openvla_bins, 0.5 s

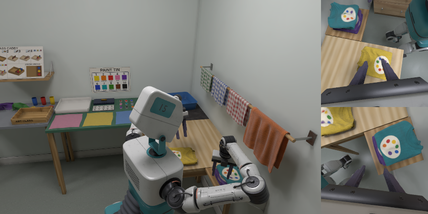R 341 384 1250, 1 81 59, 96 16 -24, 70. L 146 201 1517, 15 98 13, -86 19 -47, 51. Base. Camera 1024, 2 -90 -44

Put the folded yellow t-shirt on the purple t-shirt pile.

107 100 195 143 124 128 124 148 134 172 125 125 131 110 128 128 128
